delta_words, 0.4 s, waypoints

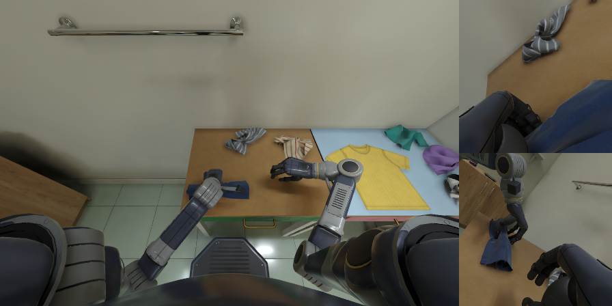R 199 574 286, -43 89 14, -85 -46 27, 24, tips 15 27 124, 24 67 125, 6 66 125, -10 40 66, -21 39 59. L -49 647 283, 0 100 2, 0 2 -100, 31, tips 16 -15 124, 21 -61 127, 4 -60 127, -12 -62 121, -28 -52 109. Base. Head 0 54. Camera 1447, 0 81 58, 100 0 0

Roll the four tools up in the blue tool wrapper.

R right 0 open 1t499499501m500500500r500500500l500500500 L up 16 tipnear 2 close 15t501476496i499517494m500511496r499502500l500501500 B500500500 E499500
